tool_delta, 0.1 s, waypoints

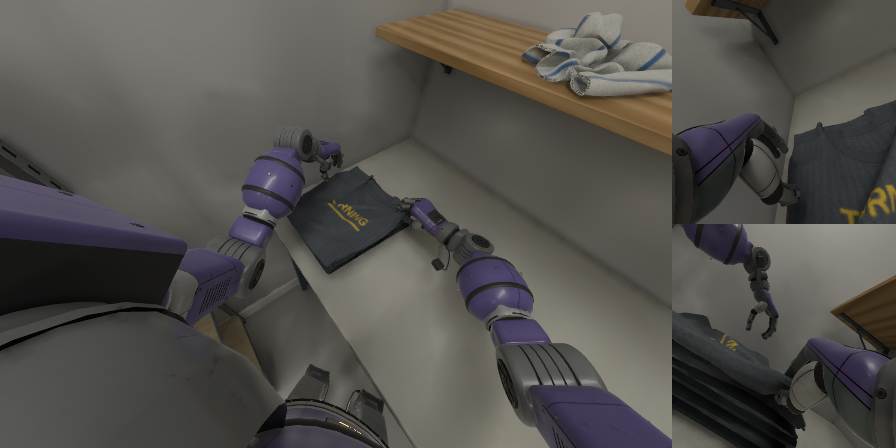R 199 545 428, -41 70 59, -40 -71 58, 4, tips 15 40 123, 16 59 126, 4 57 126, -13 50 122. L -12 478 548, 9 99 14, -50 16 -85, 49, tips 15 -15 124, 21 -79 126, 4 -79 126, -13 -79 122. Base. Head 23 54. Camera 1423, 0 81 58, 100 0 0

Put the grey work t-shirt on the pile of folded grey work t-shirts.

R500501501500500500496t504527487i503479492m500492495r500500499 L521477509499499494501t500499500m500500500r500500500 B500500500
